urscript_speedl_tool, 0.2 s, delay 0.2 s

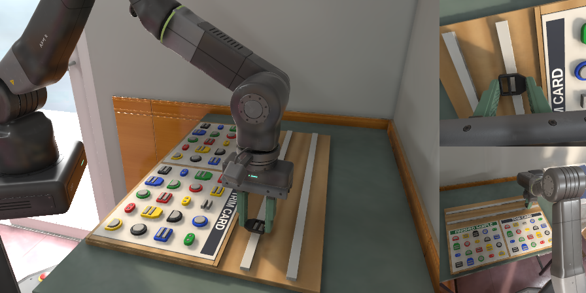R 58 391 507, 0 100 0, -92 0 39, 37. Camera 439, -1 43 90, 100 2 0

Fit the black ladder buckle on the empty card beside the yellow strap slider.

speedl(in_tool([-0.011, 0.062, -0.012, 0.01, 0.00, 1.51]), a=5)
rq_move(188)
